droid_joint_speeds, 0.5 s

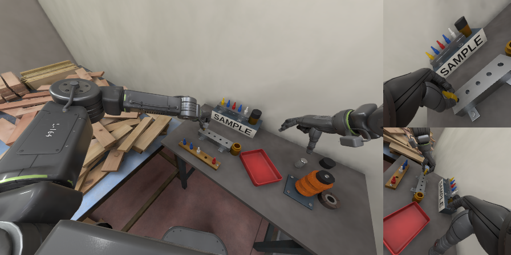R joints 86 83 -75 125 89 -63 12, 446 -277 182, 0 0 -100, 85 53 0, 81, tips 13 -11 103, 20 89 104, 5 90 105, -9 33 56, -18 33 51. L joints 95 30 -109 101 54 -46 62, 567 28 66, 7 -3 -100, -88 47 -8, 9, tips 12 -26 105, 21 -47 106, 5 -48 105, -8 -36 47, -18 -35 43. Torso joints 705. Base. Camera 132 13 515, 67 12 -73, 17 -98 0

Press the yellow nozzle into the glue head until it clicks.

[0.00, 0.00, 0.00, 0.00, 0.00, 0.00, 0.00, 0.00, 0.000, 0.000, 0.000, 0.000, 0.000, 0.000, 0.000, 0.000, 0.000, 0.000, 0.000, 0.000, 0.000, 0.000, 0.000, -0.05, -0.01, 0.00, -0.02, -0.05, 0.02, 0.02, 1.00, 0.000, 0.000, 0.000, 0.000, 0.000, 0.000, 0.000, 0.000, 0.000, 0.000, 0.000, 0.000, 0.000, 0.000, 0.000, 0.000, 0.000, 0.000, 0.000]
